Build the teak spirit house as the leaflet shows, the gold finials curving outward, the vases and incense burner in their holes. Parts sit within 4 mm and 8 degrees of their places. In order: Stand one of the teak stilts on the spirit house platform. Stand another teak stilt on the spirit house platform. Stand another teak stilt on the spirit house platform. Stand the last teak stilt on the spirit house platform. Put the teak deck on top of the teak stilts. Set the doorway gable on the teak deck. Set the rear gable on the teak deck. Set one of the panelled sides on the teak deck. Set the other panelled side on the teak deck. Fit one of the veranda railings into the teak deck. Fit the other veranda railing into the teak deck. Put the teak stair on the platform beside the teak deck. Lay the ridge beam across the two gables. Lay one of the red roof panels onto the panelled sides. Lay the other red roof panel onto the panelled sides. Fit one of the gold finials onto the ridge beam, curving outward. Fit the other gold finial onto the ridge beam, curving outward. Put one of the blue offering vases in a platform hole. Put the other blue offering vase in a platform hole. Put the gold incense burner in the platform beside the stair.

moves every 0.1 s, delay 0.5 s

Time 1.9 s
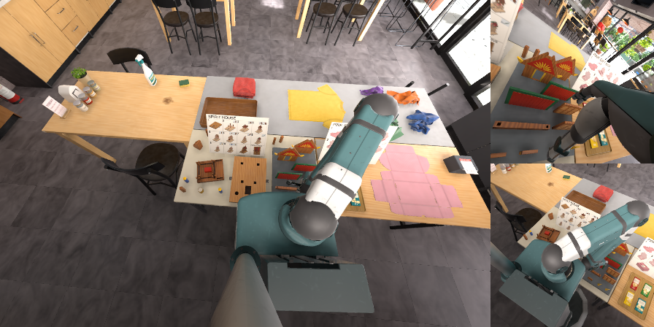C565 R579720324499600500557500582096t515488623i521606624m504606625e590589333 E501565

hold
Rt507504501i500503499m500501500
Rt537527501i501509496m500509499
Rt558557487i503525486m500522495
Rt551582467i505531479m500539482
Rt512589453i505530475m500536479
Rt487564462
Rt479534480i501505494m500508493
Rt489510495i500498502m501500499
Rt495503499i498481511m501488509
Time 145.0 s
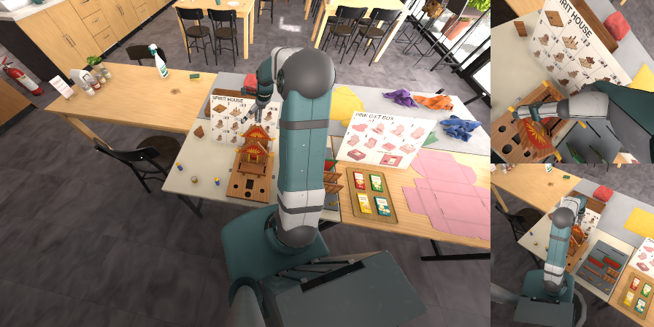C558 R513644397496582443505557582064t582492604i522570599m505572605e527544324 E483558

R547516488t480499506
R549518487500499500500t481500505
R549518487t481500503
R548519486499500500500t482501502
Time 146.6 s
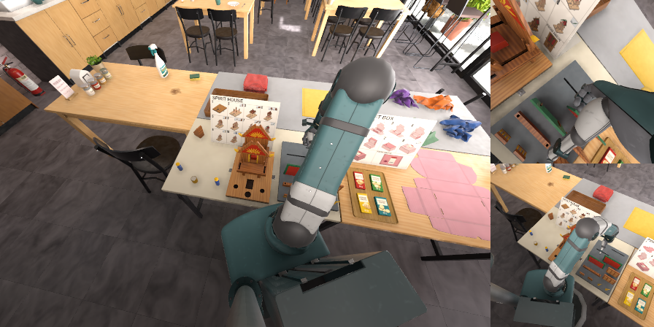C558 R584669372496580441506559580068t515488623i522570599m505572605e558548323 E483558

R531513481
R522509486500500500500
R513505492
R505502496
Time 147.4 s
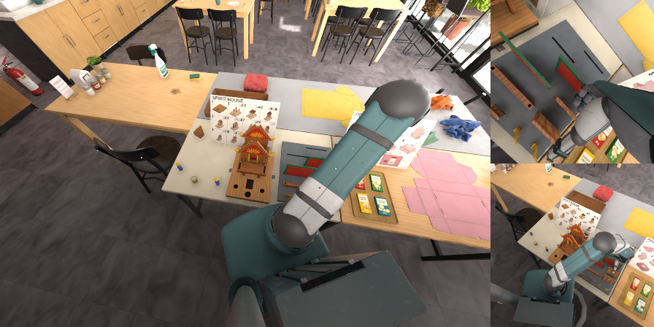C558 R613681354495580440506560580068t515488623i522570599m505572605e576556320 E483558

Rt499523502
Rt499533503
Rt500530500
Rt501521499
hold
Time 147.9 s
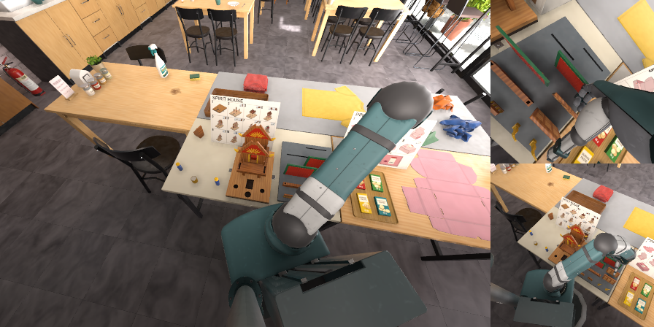C558 R614681354495580440506560580068t515488623i522570599m505572605e576556320 E483558

hold
hold
hold
R500504500
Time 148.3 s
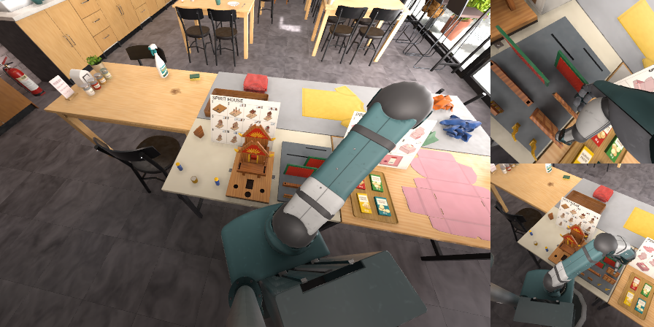C558 R614681354495580440506560580035t515522626i522570599m505572605e576556320 E483558

R500510500
R500517500
R499522500
R499522500500501500500
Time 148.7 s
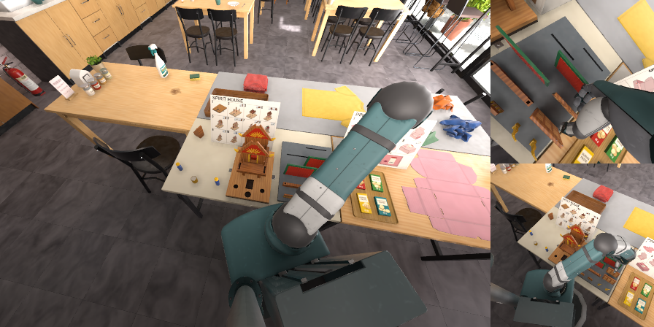C558 R614681354495580440506560580028t516529625i522570599m505572605e576556320 E483558

R500520500
R500514498
R500508497
hold
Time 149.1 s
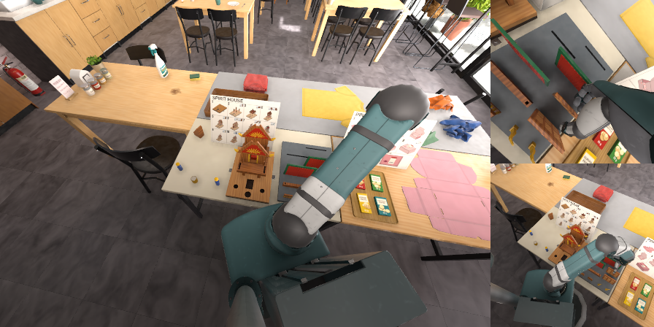C558 R613688354495580440506560580028t516529625i522570599m505572605e579560322 E483558

R500501499
hold
hold
Rt500508500
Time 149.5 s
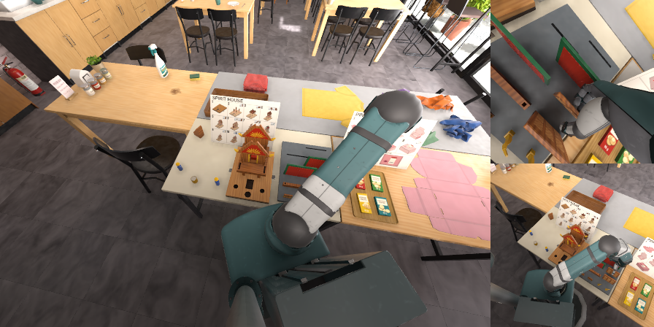C558 R613694353495580440507560579028t516529625i522570599m505572605e581564324 E483558

Rt502522494
Rt503525492
Rt504524490
Rt503517492
Rt502511494
Rt503516490
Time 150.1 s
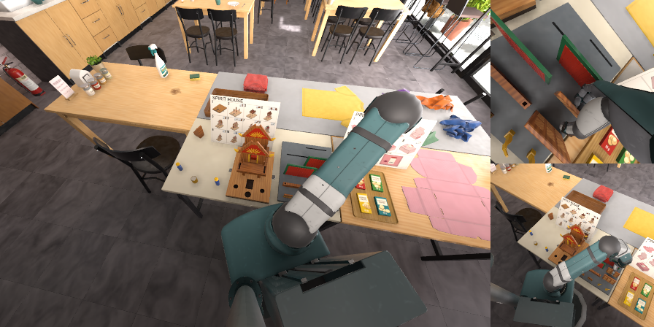C558 R613694353495580440507560580024t516532625i522570599m505572605e581564324 E483558

Rt504519487
Rt504520485
Rt504520484
hold
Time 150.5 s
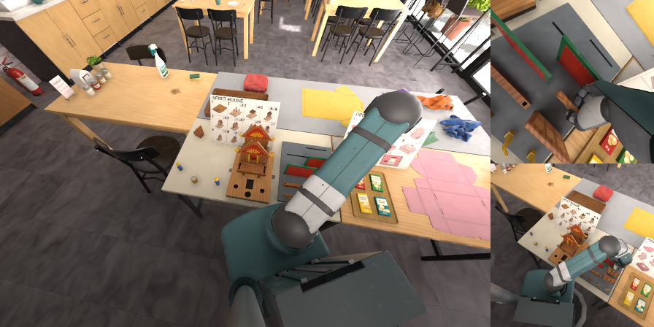C558 R613694353495580440507560580002t519555617i522570599m505573605e581564324 E483558

Rm500497500
hold
R500497500
R500493500
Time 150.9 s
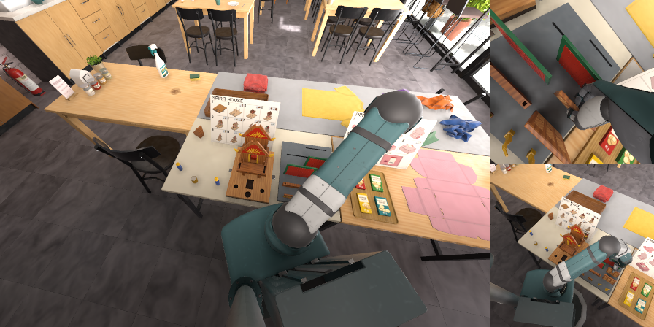C558 R614694353495580440507560580001t519558616i522572599m505575605e581563324 E483558

R499487500
R499484500
R500484500
R500486500
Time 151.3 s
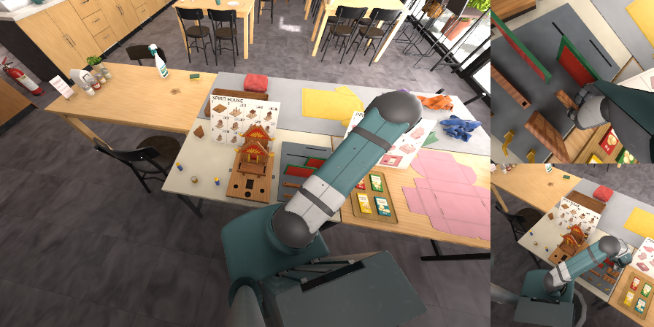C558 R613694353495580440507560580001t519558616i522573599m505575605e581563324 E483558

R500491500
R500496500
hold
R500499500
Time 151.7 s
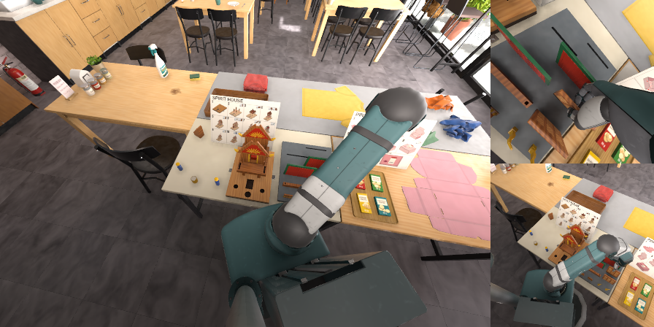C558 R613688353495580440507560580001t520558615i522573599m505575605e579559322 E483558

R500499500
hold
hold
R500494500
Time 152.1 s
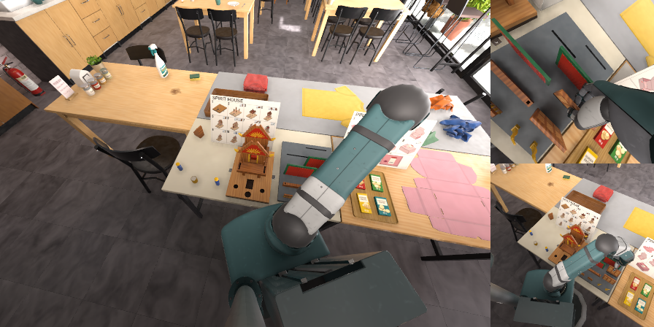C558 R613685353495580440507560580001t520558615i522573599m505575605e578558321 E483558

R499487500
R497475501
R495465502
R490456503500498500500
R485451504500497500500
R478451506500495500500
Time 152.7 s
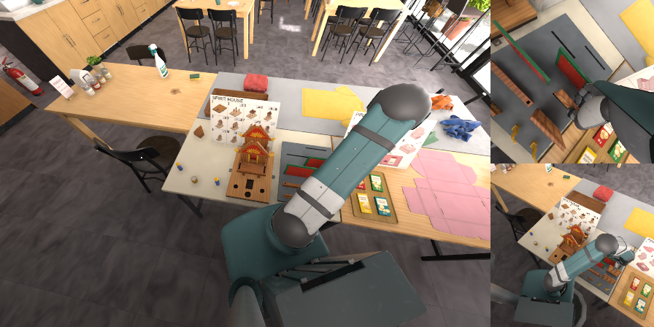C558 R613682353495580440507560580001t520558615i522573599m505575605e577556320 E483558

R471455508500494500500
R465460511499492501500
R460465512499491501500
R457471513500490500500
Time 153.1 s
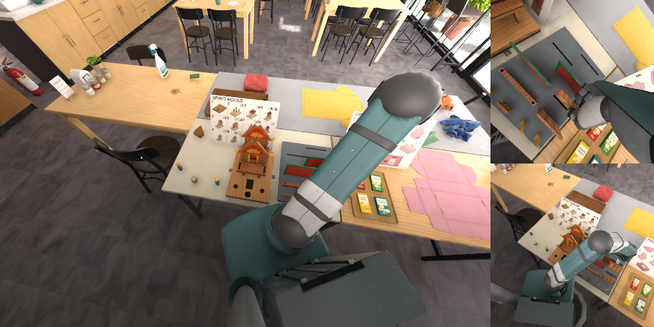C558 R609664354497580440505560580001t520558615i522573599m505575605e568546314 E483558

R454475514500489500500
R452478514499488500500
R452479515500487500500
R452480515500487500500
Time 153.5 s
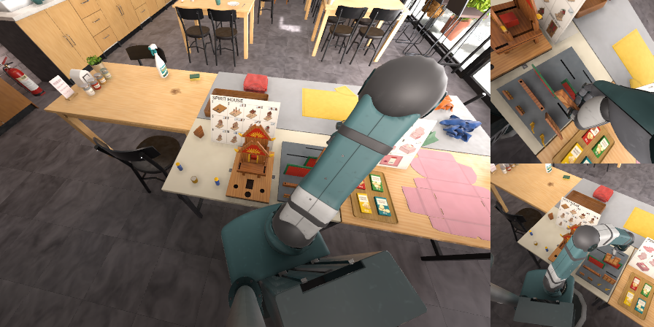C558 R595646358504580440496560580001t520558615i522573599m505575605e555537307 E483558

R451480514500487500500
R451480515500487500500
R451480515500487500500
R452480515500487500500
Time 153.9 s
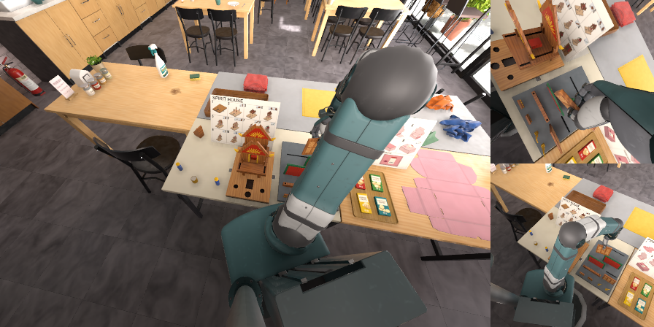C558 R575636364515581443481559578001t520558615i522573599m505575605e544533302 E483558

R451480515500487500500
R451480515500488500500
R451481515500488500500
R451483516500488500500
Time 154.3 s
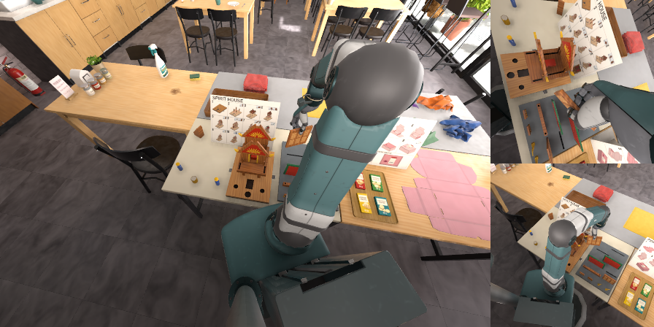C558 R554627371526581447466559573001t520558615i522573599m505575605e537532299 E483558

R451485516500488500500
R451492515500489500500
R454502514500490500500
R460515512501492500500
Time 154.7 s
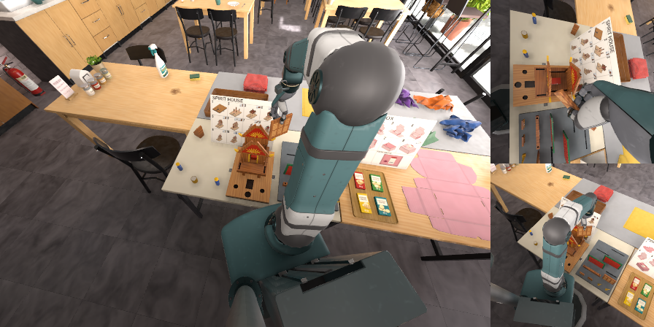C558 R533618377536581453452559566001t520558615i522573599m505575605e532532300 E483558

R468527510501494500500
R477539508500495500500
R485548505500497500500
R492549503
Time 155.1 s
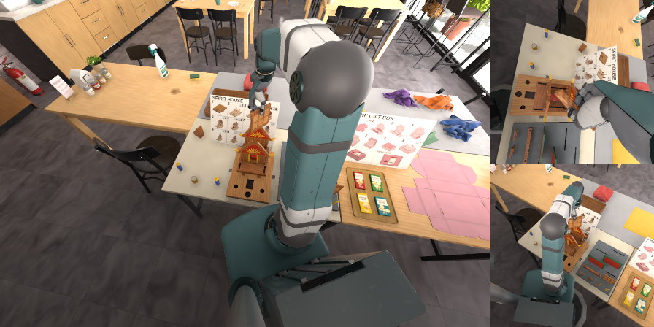C558 R513614383543581460442559556001t520558615i522573599m505575605e526534306 E483558

R497544500
R499533499
R500523500
R500513500
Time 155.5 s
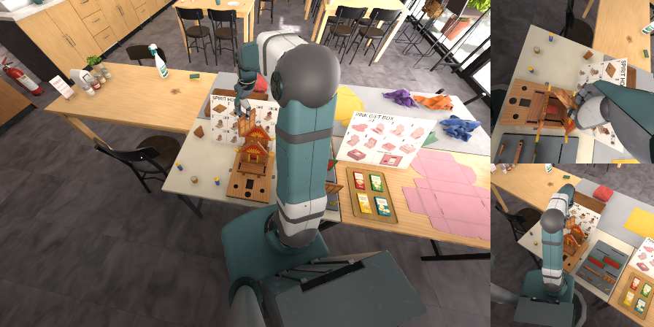C558 R502630387546581463438559552001t520558615i522573599m505575605e521538314 E483558

R500506500
R500502500501500500500
hold
hold
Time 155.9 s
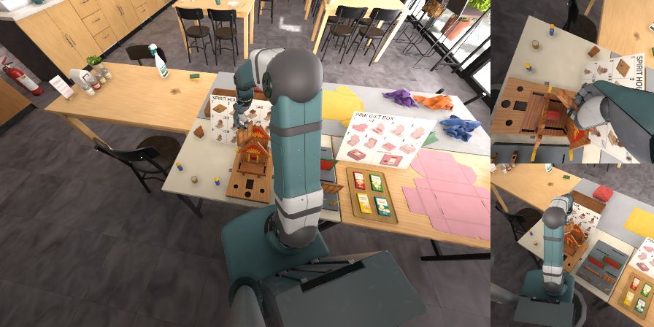C558 R501645387546581463438559552001t520558615i522573599m505575605e519542320 E483558

hold
hold
hold
hold
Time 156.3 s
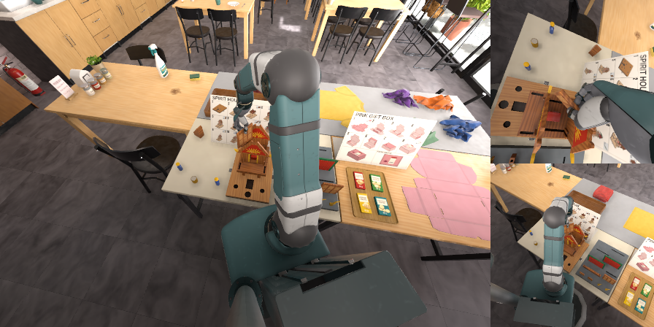C558 R501647387546581464438558552001t520558615i522573599m505575605e519542320 E483558

R500504500500493500500
R501508500500485500500
R501513501499477499500
R502516501499470499500
R502518502500468499500
R501517501500471499500
R500514500499481500500
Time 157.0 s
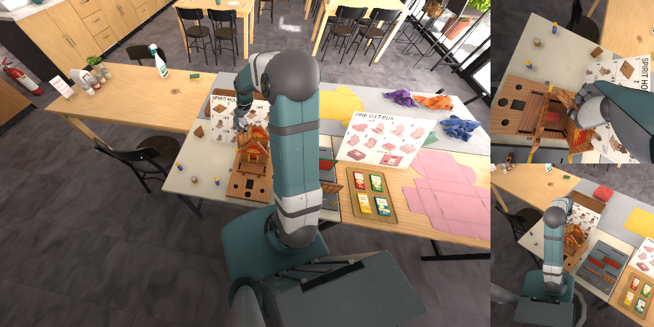C558 R502650387551581472431558542001t520558615i522573599m505575605e519543321 E483558

R500510500500492500500
R500508500
R500507500
hold
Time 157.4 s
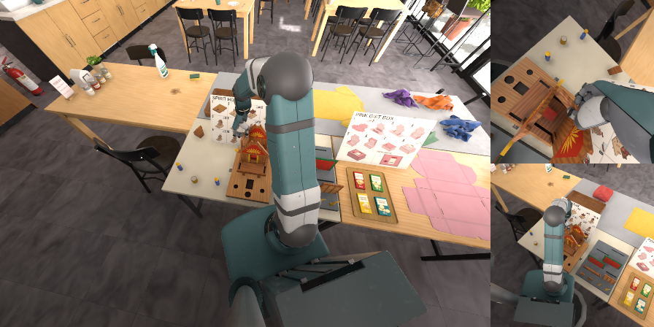C558 R503656389559580494420560511001t520558615i522573599m505575605e517545324 E483558

hold
hold
hold
hold
